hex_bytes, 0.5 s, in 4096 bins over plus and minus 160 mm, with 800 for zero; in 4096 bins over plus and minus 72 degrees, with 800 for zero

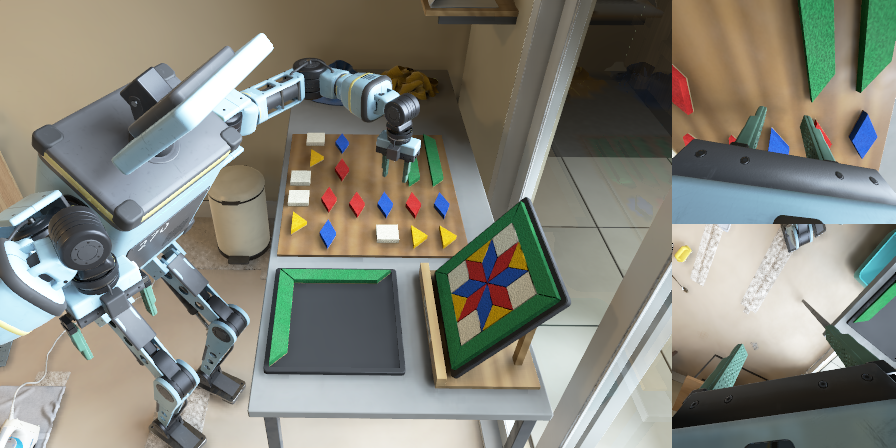R -358 737 561, 0 100 0, 67 0 74, 110. L 170 930 1249, -1 100 0, 89 1 -45, 49. Base. Camera 988, 0 67 74, 100 0 0

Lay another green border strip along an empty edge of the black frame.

800800800800800800000DAC7F681C7FE8015E78E8800800800
